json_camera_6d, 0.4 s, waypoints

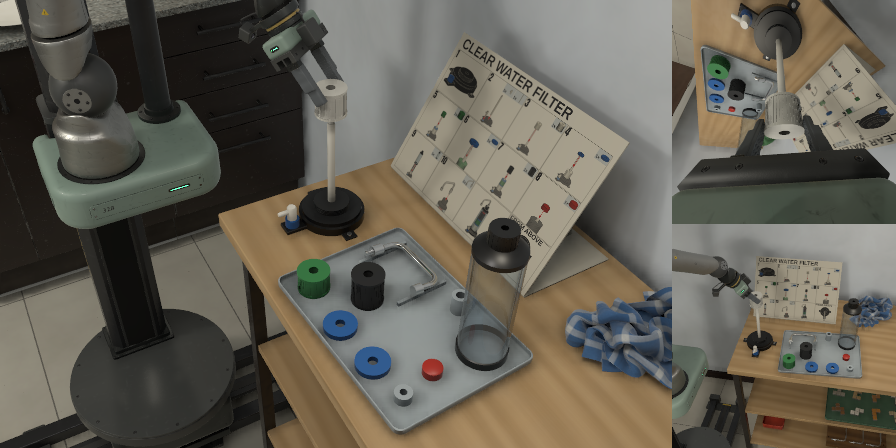R -14 -224 1237, 53 78 33, 45 -59 67, 54. Base. Camera 906, 0 -76 -65
{"arm": {"position": [-0.014, -0.224, 1.237], "rotation": [-0.718, 0.211, 0.663, 0.448, -0.589, 0.673], "gripper": 0.054}, "base": [0.000, 0.000, 0.000]}

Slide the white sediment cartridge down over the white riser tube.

{"arm": {"position": [-0.014, -0.125, 1.321], "rotation": [-0.719, 0.211, 0.662, 0.448, -0.589, 0.673], "gripper": 0.049}, "base": [0.000, 0.000, 0.000]}
